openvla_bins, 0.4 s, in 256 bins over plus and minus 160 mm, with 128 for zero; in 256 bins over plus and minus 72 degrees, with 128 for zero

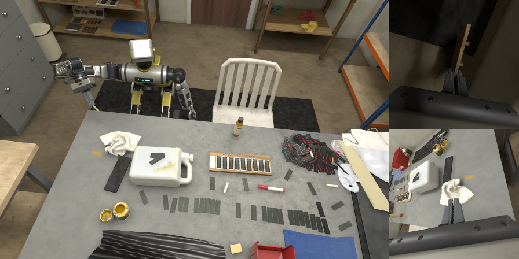R -532 -134 1223, 32 93 21, -93 27 24, 1. L -40 380 1816, 6 99 10, 10 9 -99, 5. Base. Camera 1848, 4 -59 -81

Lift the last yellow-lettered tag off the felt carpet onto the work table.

128 128 128 128 128 128 1 128 128 128 128 128 128 0 68 128 126
